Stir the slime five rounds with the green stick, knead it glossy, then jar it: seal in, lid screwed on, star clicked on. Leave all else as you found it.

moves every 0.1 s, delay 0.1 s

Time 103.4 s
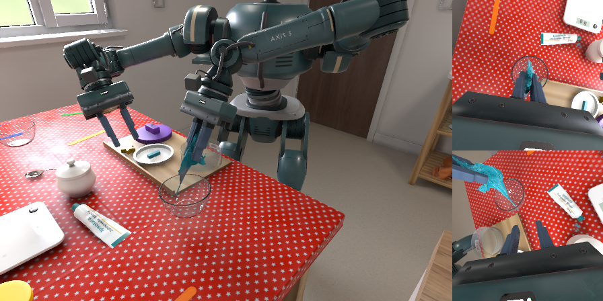C530 R446578389547581464425515436034e405555477 L481576375466587464427500569012e573508396

R526511473498490498500
R525512474498491498500
R524513475498491498500
R523513475498492498500
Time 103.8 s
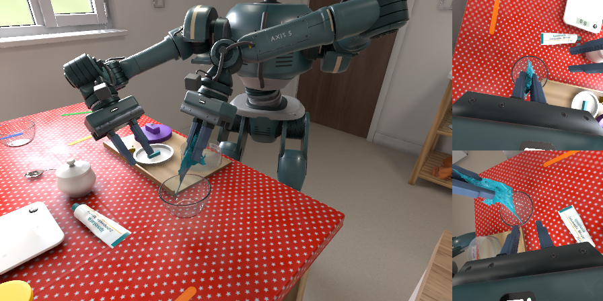C530 R457582377555578470436516425034e413560463 L481576375466587464427500569012e573508396

R523514475498492498500
R523513475498492497500
R523512476498492497500
R520511480498493498500
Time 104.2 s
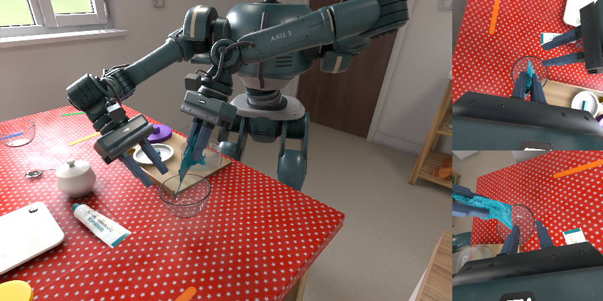C530 R467588367561575475447516417034e422563451 L481576375466587464427500569012e573508396

R515508485499495499500
R508505492499497500500
R503502497
R500500499500500500500
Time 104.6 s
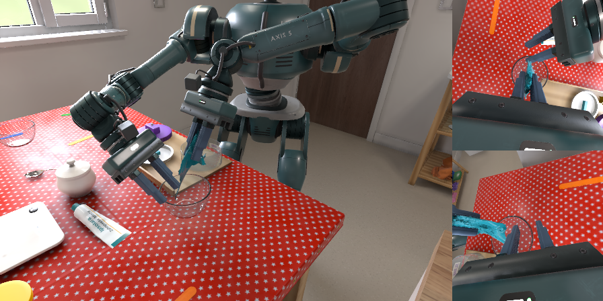C530 R472591362564574478453515413034e426563446 L481576375466587464427500569012e573508396

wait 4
R499500500
hold
hold
hold
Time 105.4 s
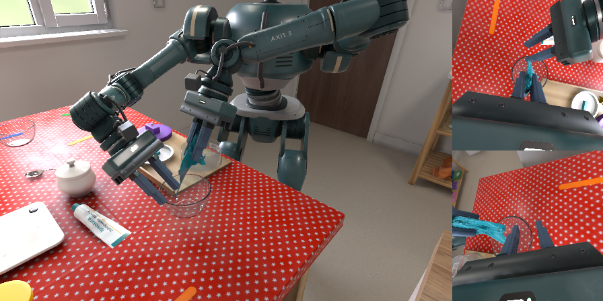C530 R472591361564574478453516413034e426563446 L481576375465587464427500569012e573508396

R500503500500500500495
R501508501
R502512502500500500495
R502514502
R502515502
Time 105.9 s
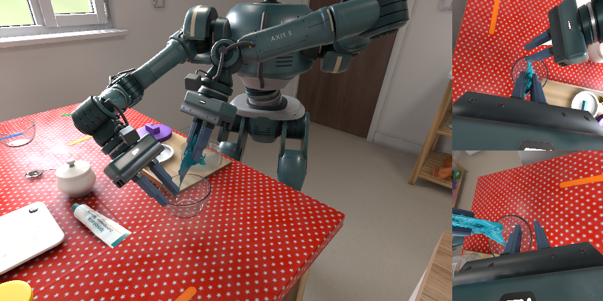C530 R473594362564574478453516413026e427565447 L481576375465587464427500569012e573508396

R502515502
R502513502
R501511501
hold
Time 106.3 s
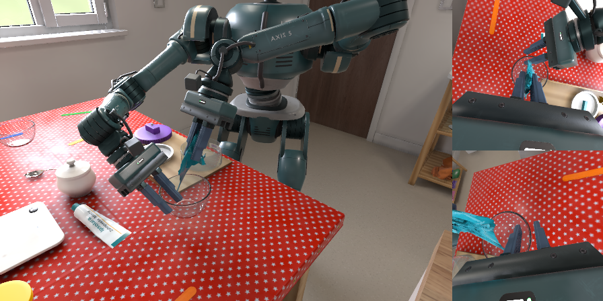C530 R473600363564573478453516413026e427567448 L481576375465587464427500569012e573508396

R500502500
hold
R500500500500501500495
hold
R500500500500500500495
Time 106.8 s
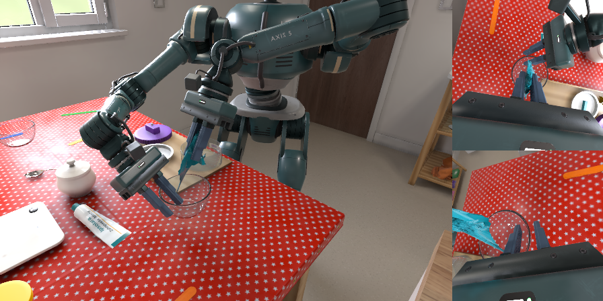C530 R473601363564573478452516414021e427567449 L481576375465587464427500569012e573508396

R500500500500500500495
hold
R500500500500500500495
hold
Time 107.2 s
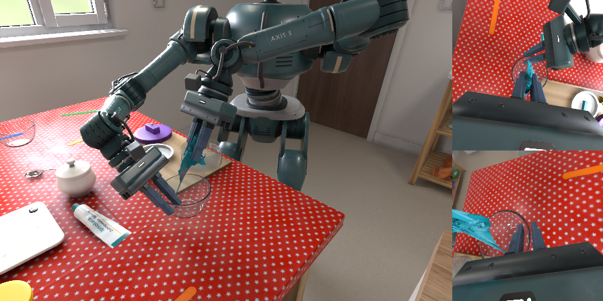C530 R473601363564573478452516414012e427567449 L481576375465587464427500569012e573508396

R500500500500500500497
hold
R500500500500500500497
hold
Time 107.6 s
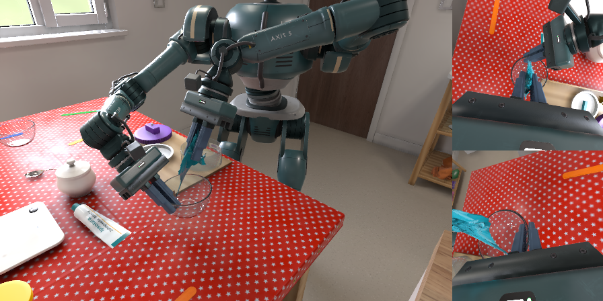C530 R473601363564573478452516414007e427568449 L481576375465587464427500569012e573508396

R500499500
hold
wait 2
L501496499
L502491498
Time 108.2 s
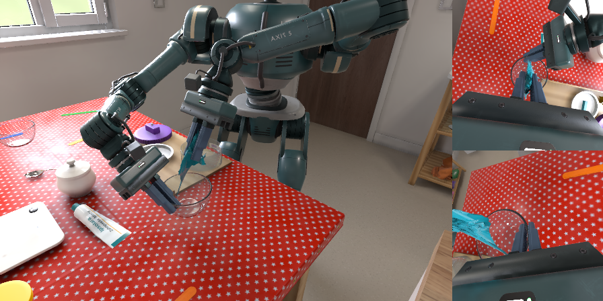C530 R473601363564574478452516414006e427567449 L481576375466587464427500569012e573508396

L503486497
R500500501500500500505 L504484497
L504483497
L503483497
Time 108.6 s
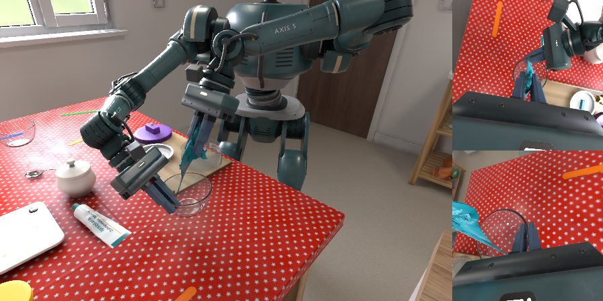C530 R473601363564574478452515414006e427568449 L482570374465586464427500569012e575506397

L503483496
L504482496
L504482496
R500499500 L503483497
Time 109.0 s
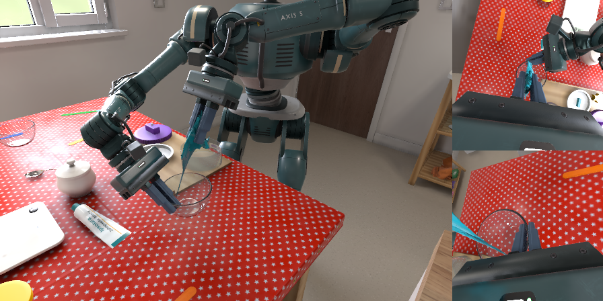C530 R473601363564574478452515414006e427568449 L484563372466587464427500569012e578503397

L503483497e504491504
L504483496
L504483496
L504483497
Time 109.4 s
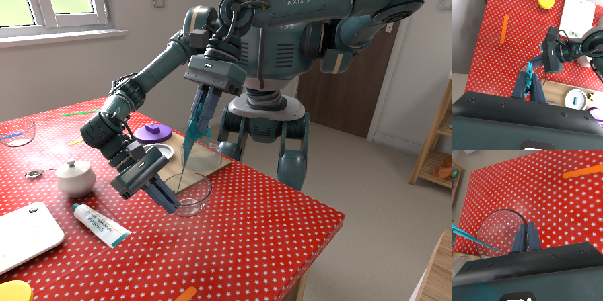C530 R473601363564574478452515414006e427568449 L485555371466587464427500569012e579500398

L503486497
L502489498
L501494499
hold
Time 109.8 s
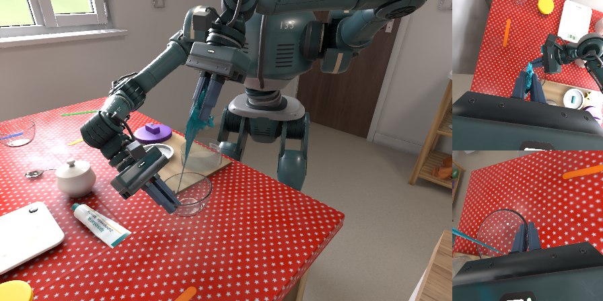C530 R473601363564574478452515414006e427568449 L487550370465587464427500569012e580499399

L500499500
hold
hold
L502495499
L504490499
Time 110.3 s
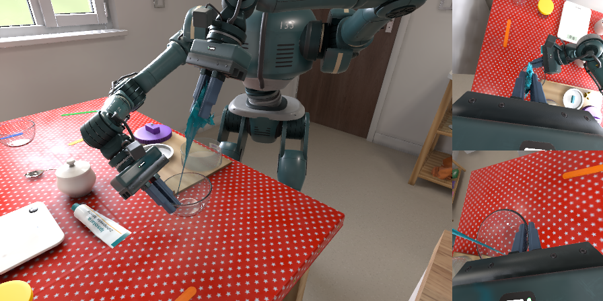C530 R473601363564574478452515414006e427568449 L487549370466587464427500569012e581499399

L506484498
L506481498
L507480497e506491504
L507480497e507490505
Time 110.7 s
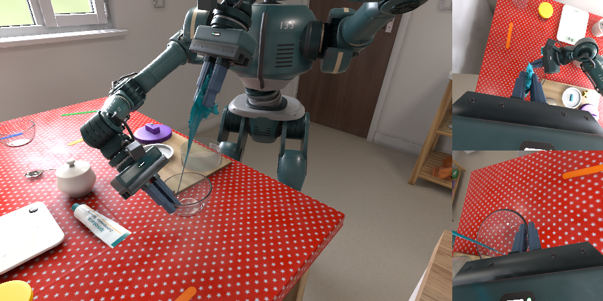C530 R473601363564574478452515414006e427568449 L489542369466587464427500569012e583496400

L507480498
R500500500 L507480498
L507479497
L507479497
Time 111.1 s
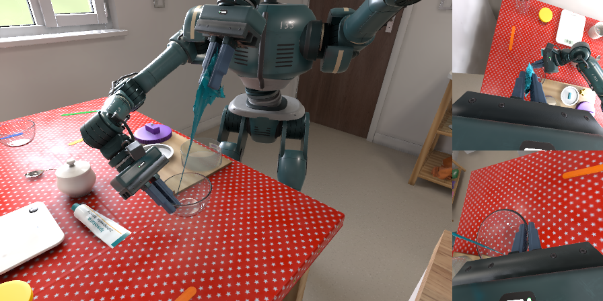C530 R473601363564574478452515414006e427568449 L493533368466587464427500569012e585493402

L507480498
L507480498
L507480497
L507480498e503492505
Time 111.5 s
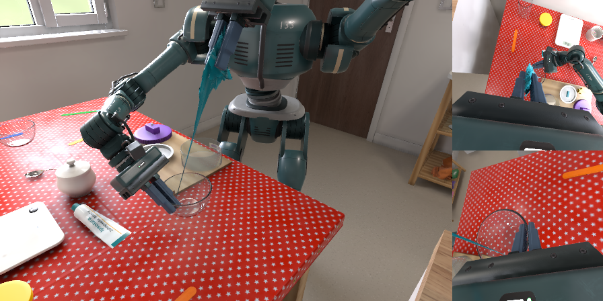C530 R473601363564574478452515414006e427568449 L496525367466587464427500569012e587491403

L506483498e502492505
L505486498
L502493499
hold
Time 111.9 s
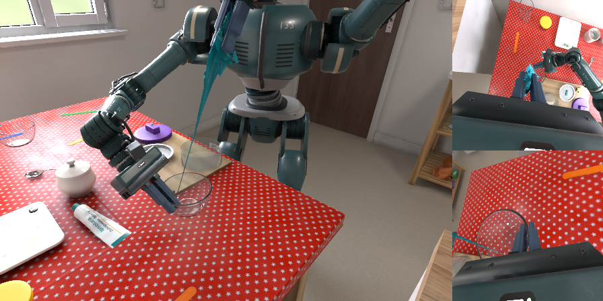C530 R473601363564574478452515414006e427568449 L497519366466587464428500569012e588489404

hold
hold
L495501505
L490502511
L484503518
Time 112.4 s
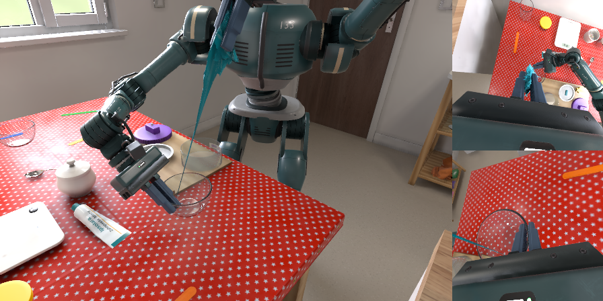C530 R473601363564574478452515414006e427568449 L496520367466587464427500569012e586489404

L481504521
L480504522
L479504523e484494506
L479504523e484493507
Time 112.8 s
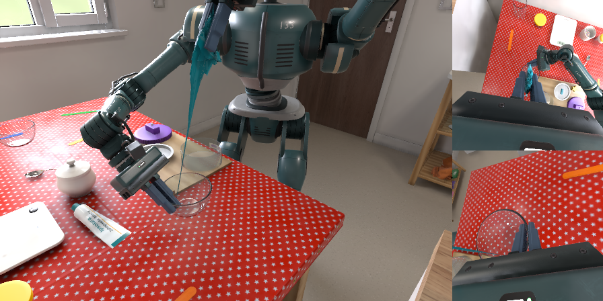C530 R473601363564574478452515414006e427568449 L488521376466587464427500569011e580487406

L480505522e483495507
L480505522
L480505522
L479504522
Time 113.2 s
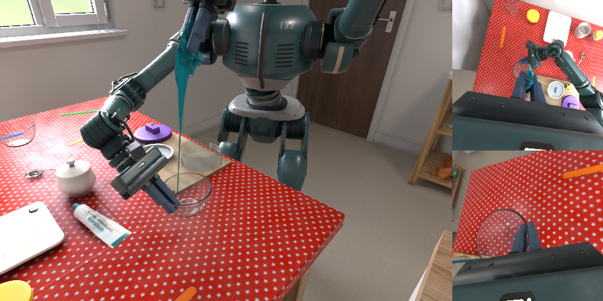C530 R473601363564574478452515414006e427568449 L480524386466587464427500569011e572485409

L479504522
L480504523
L480504523e481496510
L480505522e481496511
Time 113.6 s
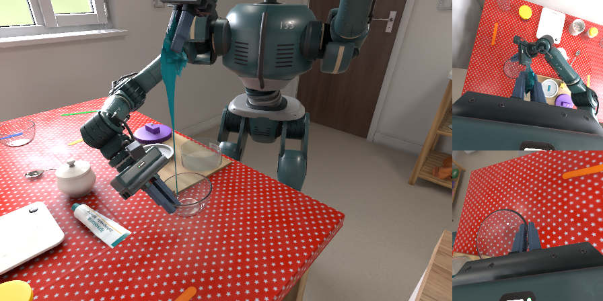C530 R473601363564574478452515414006e427568449 L471525395466587464427500569012e564485412

L479505522e480498511
L479504522500500501500e480500511
L480503521e481500512
L483504519
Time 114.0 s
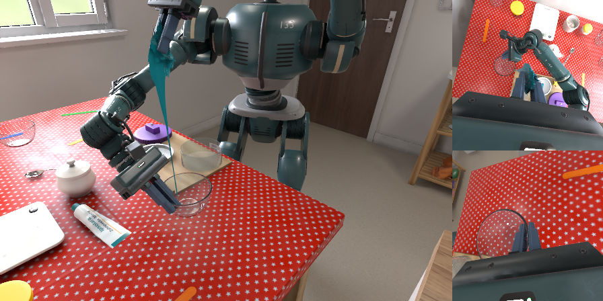C530 R473601363564574478452515414006e427568449 L462527404466587464427500569012e555484417

L487503514
L493501508
hold
L500500500
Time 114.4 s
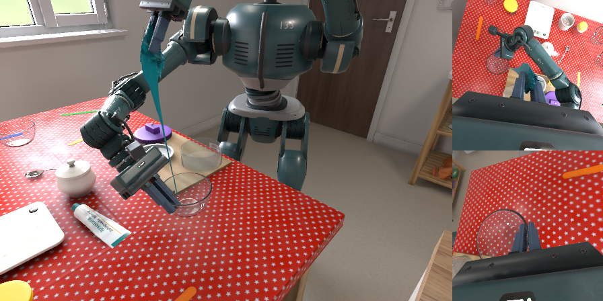C530 R473601363564574478452515414006e427568449 L458529409466587464427500569012e551484419

hold
L500500500
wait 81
L502506504501501499500
L504512509502502498500
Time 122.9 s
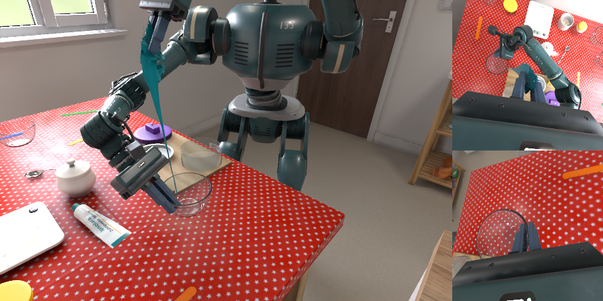C530 R473601363564574478452515414006e427568449 L458529409466587464427500569012e552485419

L506518513503502497500
L507522515503503497500
L508524516503504497500
L508524516504503497500e501503496
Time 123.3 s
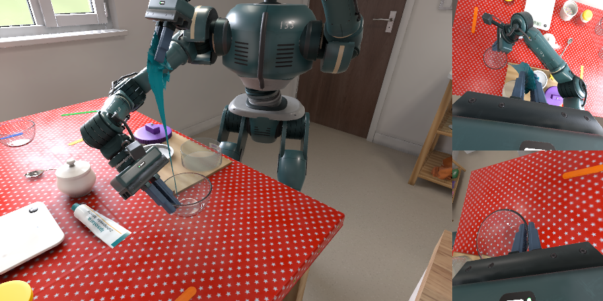C530 R473601363564574478452515414006e427568449 L460537415468589468430500572012e552487417

L508524516504503496500
L508524517504504496500
L508524517504504496500
L509523516504503496500
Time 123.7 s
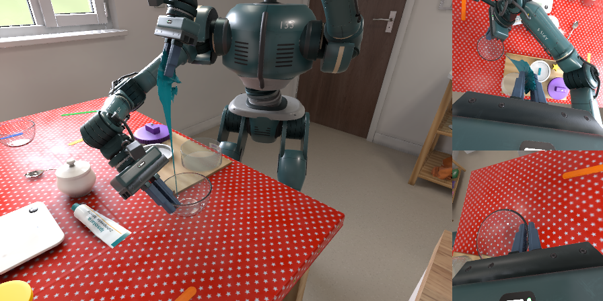C530 R473601363564574478452515414006e427568449 L464547422471592475434500575012e552489415

L508523516503503496500
L508524517503504496500e497505498
L508524517504504496500e496505499
L508523516504503496500
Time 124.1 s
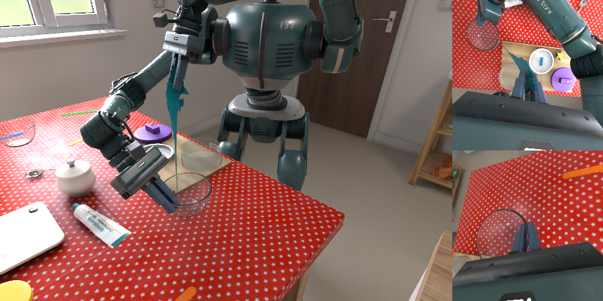C530 R473601363564574478452515414006e427568449 L467557429475595480438500578012e550492414

L507519513503503497500
L505515510502502498500
L503509506
hold
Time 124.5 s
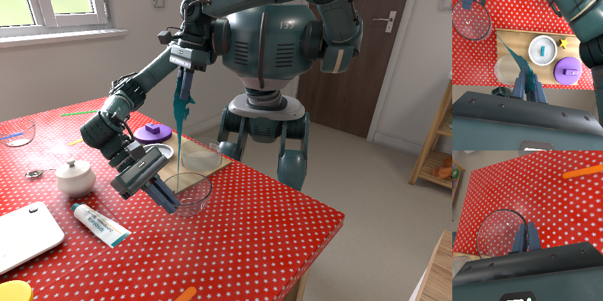C530 R473601363564574478452515414006e427568449 L470564434479596484441500580012e549494413

hold
hold
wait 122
R500496500 L502500501
R500492500 L504500502
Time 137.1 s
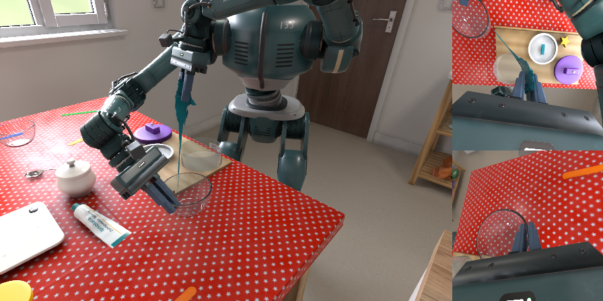C530 R473601363564574478452515414006e427568449 L470565434479597485440500580012e549494413

R500488500501500501500 L505501502
R500486499 L505501503
R500482499502500502500 L506501503
R500480499502500502500 L506501503
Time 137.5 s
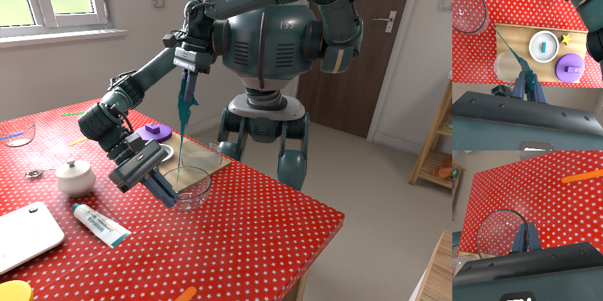C530 R473595362563575479452516414006e426565447 L472565435479596485441500580012e550493413

R499477499502500503500 L506501503
R499477499503500503500 L506501503
R499475498503500503500 L506501503
R499475498503500503500 L507501503
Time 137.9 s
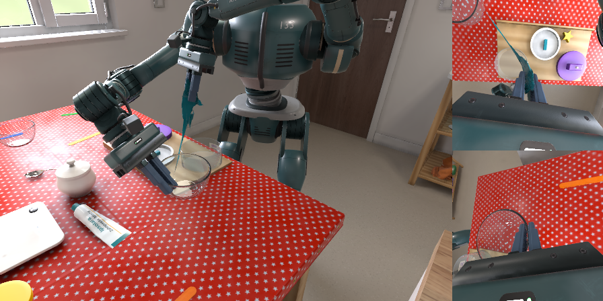C530 R473585362559579481451516414006e427559444 L475566436479596484441500580012e552493412

R498475498503500503500 L507501504
R498475498503500503500 L506501504
R498475498503500503500 L506502503
R499476498502500504500 L506501503
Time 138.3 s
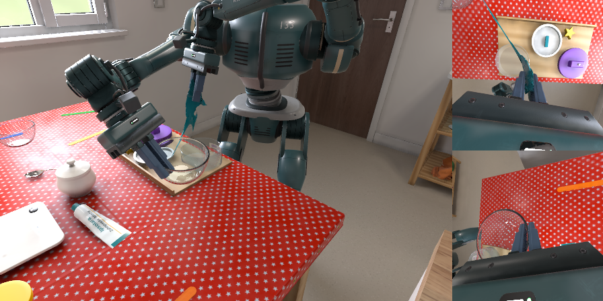C530 R472575361555582485450518415006e428552440 L478566438479596484441500580012e553492412

R499480499502500503500 L505501503
R499484499502500502500 L504501502
R499491499
L501500500
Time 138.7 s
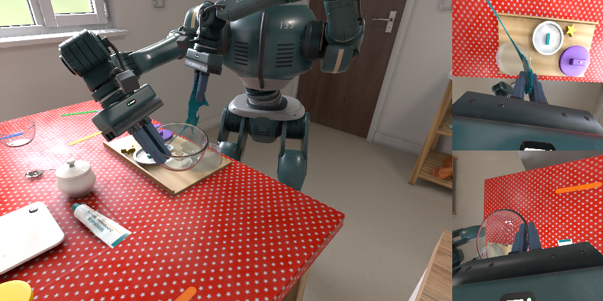C530 R472568360552584486450518415006e429547437 L479567438479596484441500580012e554492411

hold
hold
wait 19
R496498500500504500500 L503500497501497499500
R491496500500509500500 L507500493501492498500e504496500
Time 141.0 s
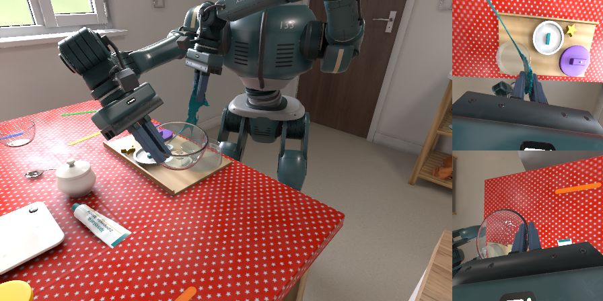C530 R471568360552584485448517416006e429547438 L480567438479597485439500580012e554492411

R485495500500514500500 L511500488502488498500e507495500
R482495501500516499500 L512500486502486498500
R481495500500517499500 L513500485502485498500
R481494500500518499500 L513500485502485498500
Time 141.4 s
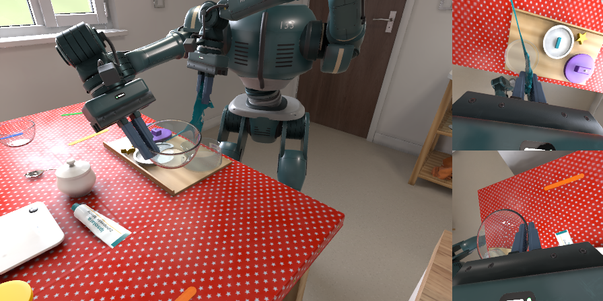C530 R464566360548584474431517430006e423548443 L485567432485598484425500566011e558490411

R481494500500518499500 L514501485502485498500
R481494500500518500500 L513501486502484498500
R481494500500518500500 L513500486502484498500
R481494500500518500500 L513500486503484499500e511496498
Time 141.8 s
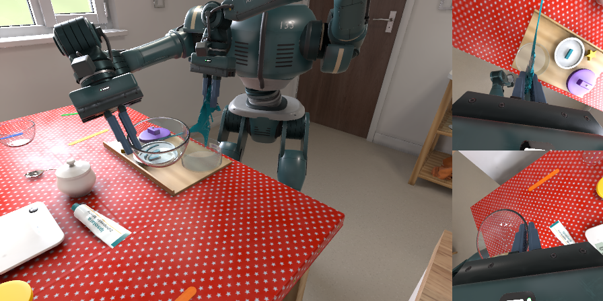C530 R456564360539584461415517451006e418547448 L490567426492598484412500548011e562490409

R480495501500518499500 L513500485503485499500
R480494501500518499500 L513500485503485499500
R480494501500517500500 L513501486503485499500
R481494500500517500500 L513501486502484499500
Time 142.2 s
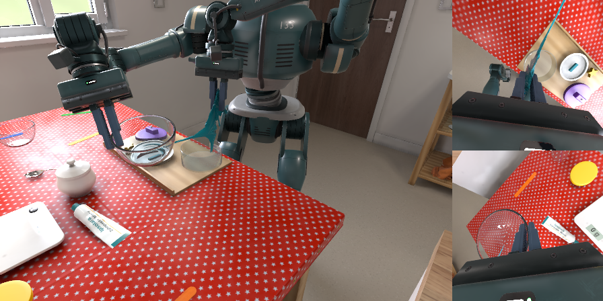C530 R448562360528583452405518475006e414546452 L496567420496599488404499527011e567490407

R480495501499518500500 L513500486502484499500
R480495501499518500500 L513500486503485499500
R480495501500518500500 L513501486503486500500e513499497
R481494501500518500500 L514501486503486500500
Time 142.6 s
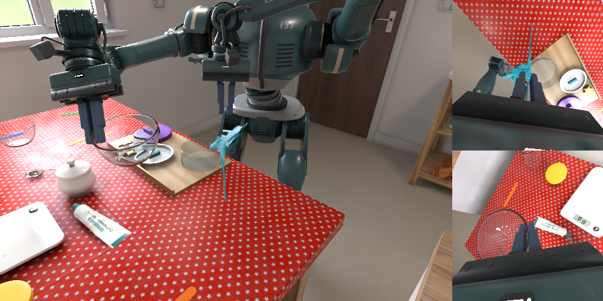C530 R439560361514583446401517501006e412545456 L501568414499600491400500505011e572490405

R481495501499518500500 L514500487502487500500
R481495501499518500500 L514500488503487500500
R481496501500518500500 L515501488503488500500
R481496501500517500500 L516501487502488500500
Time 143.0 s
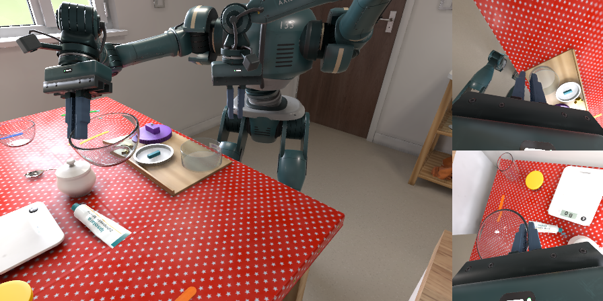C530 R431558361499582443405517527006e411544457 L507568409500600495401500486011e579490404

R482496501500517500500 L516501488502489500500
R482496501499518500500 L516500489502490500500e517499499
R482497500499517500500 L516501490502492500500e517499500
R481497499499516500500 L516501490502492501500e517500500
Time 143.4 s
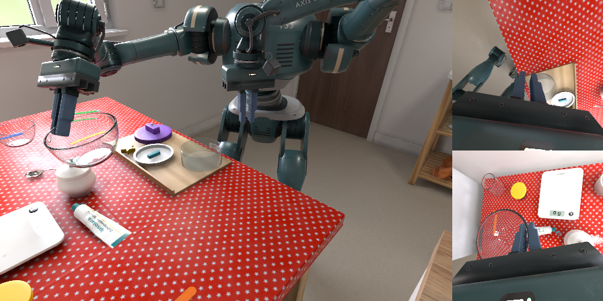C530 R423557361484582445415517550006e411543456 L514568404501600498404500471011e586491403

R480497498500514500500 L516501492502493501500
R479496497500512500500 L516500493501495500500
R478497495500510500500 L516501494500496500500
R476497494500508500500 L515501495500497500500
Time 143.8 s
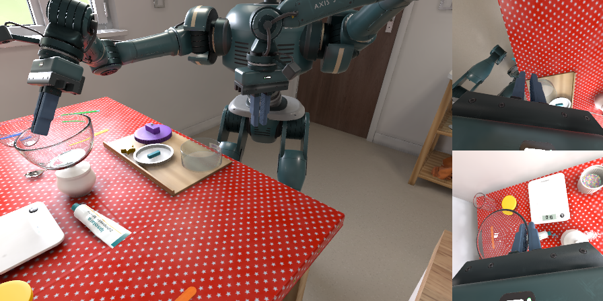C530 R414555360474582449425517564006e412541454 L521568400500600500407500463011e593491403

R476497492500506500500 L515501496500498500500
R476497491499505500500 L515500497500498500500
R479498492499504500500 L513500497
R483498494499503500500 L510500498
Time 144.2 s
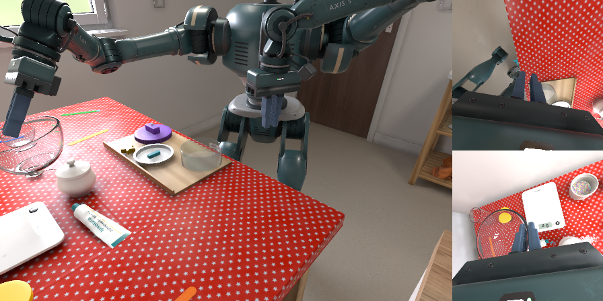C530 R405555356471582451431517570006e414539452 L527569399499600500408499461011e599492403

R491498497 L506500499
hold
L500500500
R500500500
hold
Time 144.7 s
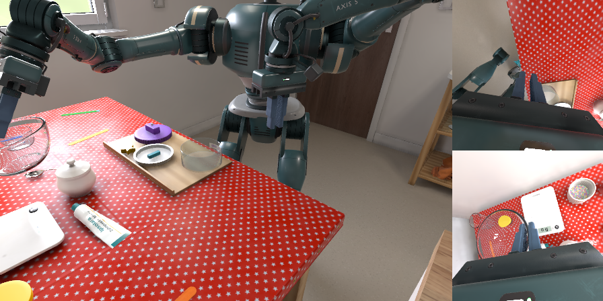C530 R402554355470582451432517571006e414539451 L528569399500600500408499461011e601492403

R502500500500499500500 L500500499500500500519
R511503498500494500500 L501502495e500499500
R522506495499488501500 L501503489500501501500e502501499
R533510492498482501500 L501504484499502502500
